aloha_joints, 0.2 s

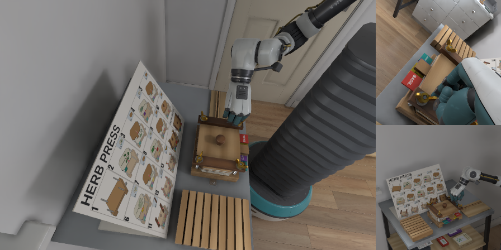R joints 2 27 110 48 -77 -31, 428 -269 119, 1 1 -100, 75 67 1, 0, tips 21 44 80, 17 51 126, 7 44 74, -10 41 66, -22 39 60. Torso joints 460. Base. Camera 841 -142 608, -46 -37 -80, -70 71 8
[0.029, 0.464, 1.920, 0.837, -1.348, -0.545, 0.00, 0.021, 0.044, 0.080, 0.017, 0.051, 0.126, 0.007, 0.044, 0.074, -0.010, 0.041, 0.066, -0.022, 0.039, 0.060, 0.460, 0.000, 0.000, 0.000]

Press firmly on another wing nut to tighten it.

[0.056, 0.424, 1.913, 0.795, -1.389, -0.555, 0.00, 0.021, 0.044, 0.080, 0.023, 0.026, 0.114, 0.007, 0.043, 0.075, -0.010, 0.040, 0.067, -0.022, 0.039, 0.060, 0.460, 0.000, 0.000, 0.000]
